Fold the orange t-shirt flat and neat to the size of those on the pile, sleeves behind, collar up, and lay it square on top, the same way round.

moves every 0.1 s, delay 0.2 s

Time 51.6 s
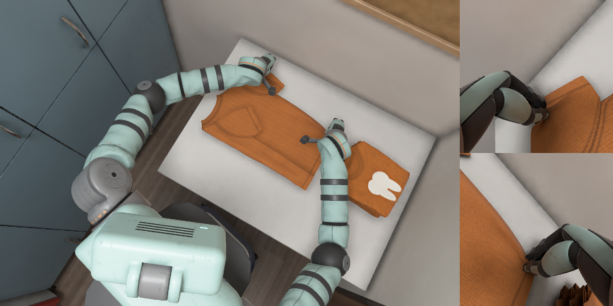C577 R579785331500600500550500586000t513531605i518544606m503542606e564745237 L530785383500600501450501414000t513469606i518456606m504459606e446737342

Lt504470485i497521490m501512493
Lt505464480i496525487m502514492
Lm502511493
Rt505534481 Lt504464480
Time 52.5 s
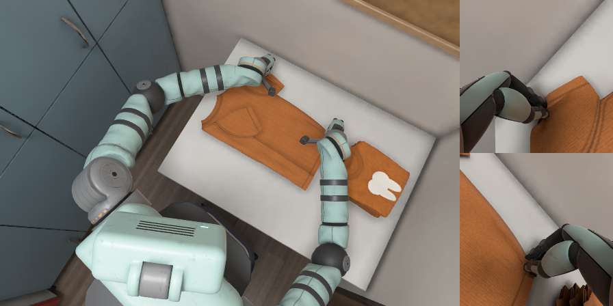C577 R579785331501600502550498587000t513532605i518543606m503541606e564746236 L529784382500600501450501414000t513468605i519458605m504462605e445737342

R498495495504500498500 L494485489
R498495495504500498500 L494484488501500500500
R498496495504500497500 L493484487501500500500
R498496495505500497500 L493484486501500499500
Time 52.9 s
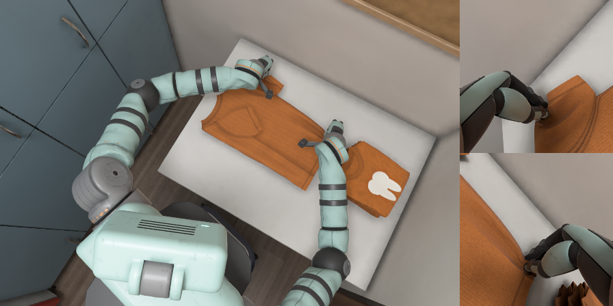C577 R578784330504600507550492586000t513532605i518543606m503541606e564748232 L527778378501600502450502414000t513468605i519458606m504462605e441737343

R498495494506500497500 L492484485502500499500
R497495494506500497500 L491484483503500499500
R497496494506500497500 L490483481503500498500
R497497493506500497500 L489483481503500498500
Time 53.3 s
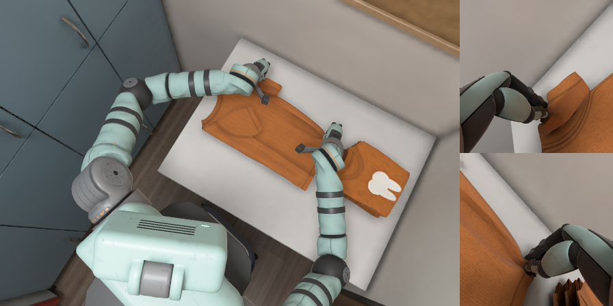C577 R578782328509598515549483585000t513532605i518543606m503541606e564751227 L524772372503600506450506414000t513468605i519458606m504462605e436736343

R496498493506500496500 L489485480503500498500
R496498494507500496500 L489489480504500498500
R496498493508500496500 L489494479504500498500e490503498
R496499493508500495500 L489500479505500498500e489505497
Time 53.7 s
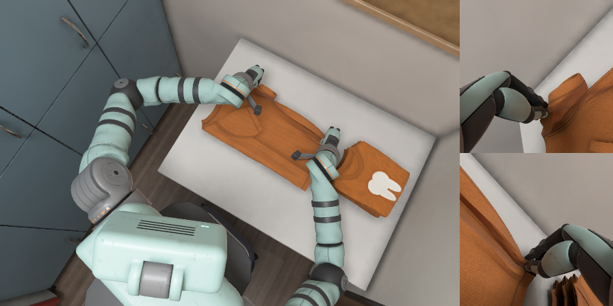C577 R576781326514596524548472583000t513532605i518543606m503541606e564755222 L519766364507599511450513414000t513468605i519458606m504462605e430737343

R497499493508500495500 L489506479505500497500
R497500494508500496500 L489509480505500497500
R497500494508500496500 L490511481505500497500
R497500494508500496500 L491512483505500497500
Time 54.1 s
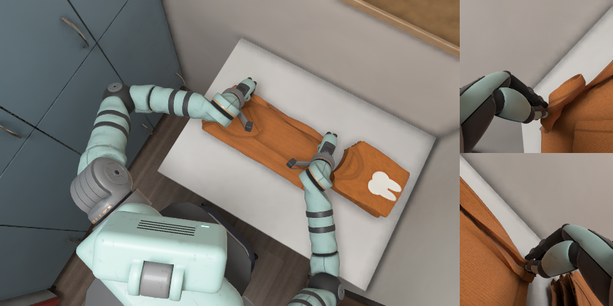C577 R575781324521591536546459579000t513532605i518543606m503541606e562759216 L514768355511598519451522416000t513468605i519458606m504463605e424741341

R497500495507500496500 L492512485504500498500
R498500495507500496500 L493511487503500499500
R498501495506500497500 L494512488503500499500
R498501496505500497500 L495512490503500499500
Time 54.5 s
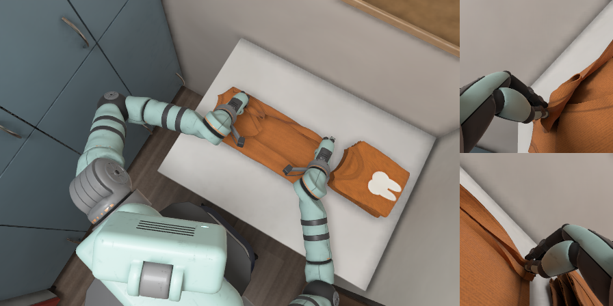C577 R574781322526585545543447574000t513532605i518543606m503541606e559763211 L510774349514596525452529417000t513468605i519458606m504463605e420746336

R498501496505500497500 L495511491502500499500e495503496
R498501496504500498500 L496510492502500498500
R498501497503500498500 L497509494
R499500498503500498500 L497506495501500499500
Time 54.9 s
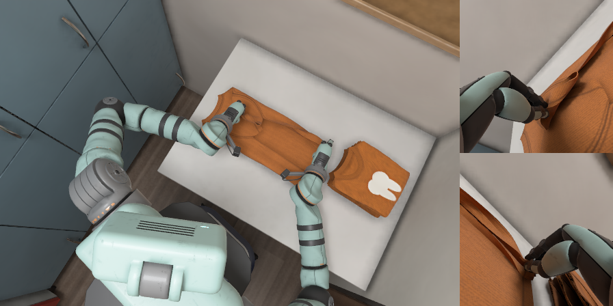C577 R573782321530581551541441570000t513532605i518543606m503541606e556765208 L508779346517594529453533418000t513468605i519458606m504463605e417748334

L499502497
hold
hold
hold
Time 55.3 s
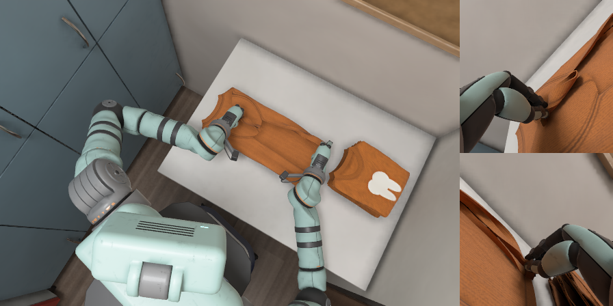C577 R573782321531579553539438568000t513532605i518543606m503541606e555766207 L508781344518594529453534419000t513468605i519458606m504463605e417749333

hold
L498498496499500501500
L496498493497500502500
L495499492496500503500
L495499492496500502500
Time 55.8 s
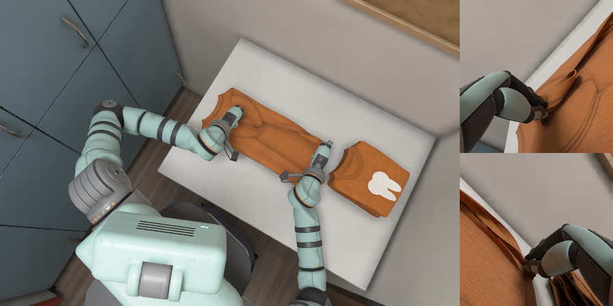C577 R573782321531579553540438568000t513532605i518543606m503541606e555766207 L507781343516595527452532418000t513468605i519458606m504463605e417750332

L497498495498500501500i496524486
L499498498
hold
hold
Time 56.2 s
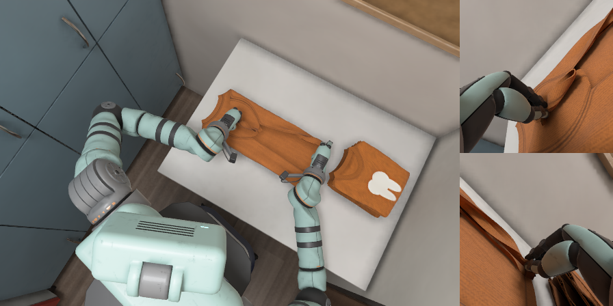C577 R573782321531579553540438568000t513532605i518543606m503541606e555766207 L506781341514596524452528417000t513467605i519457606m504462605e416750332

L500499500497500502500i496524486
R499498498t503523489i498486493m501495496 L500499500493500504500t503475487i497516492m500504496
R499497497499500501500t501502497i499504499m500510500 L500499499492500504500t501495496i499500498m500491499e505496505
R498496496t500488500i500515501m500516500 L500499498492500504500t500509499i499488499m500484500
R497494494498500501500t500484500i500518499m500518499 L499498498493500504500t500512500i499484500m500485501
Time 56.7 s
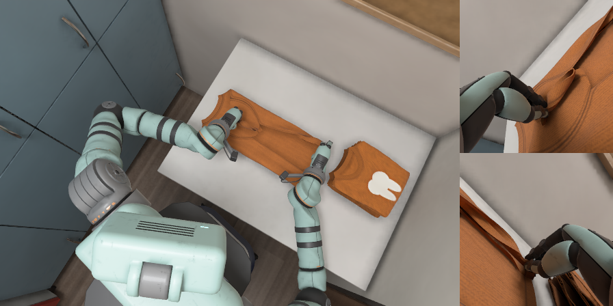C577 R573782320531579553540439568000t513532605i518543606m504542606e556766207 L506781341510598517451520415000t513467605i519456606m503462605e417749333

R496494493498500501500t500484501i500517499m500514499 L498498496494500504500t500514501i499486500m501486501
R496493493498500501500t500492500i500507499m500507499e506497498 L498498495493500504500t500507500i499494500m500493500
R496493493497500502500t500498500m500502500 L498498495492500505500t500502500i500501500
R496492493496499502500 L498498494491500506500i500502500
